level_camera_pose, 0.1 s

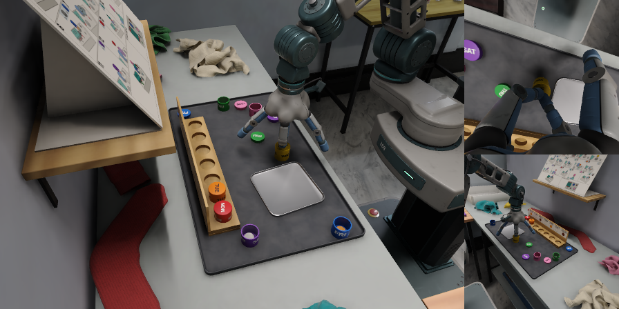R 126 589 671, -1 100 -1, -23 -1 -97, 0, tips 0 -7 156, 105 0 152, 0 5 156, -110 0 149. Base. Camera 650, -1 69 73, 100 1 0
R532647418499600499477499403000t500500500i500500500m500500500r500500500 B500500500

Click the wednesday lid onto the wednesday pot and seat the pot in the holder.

R532648418500600500477500403000t500523485i496500502m500466473r505500503
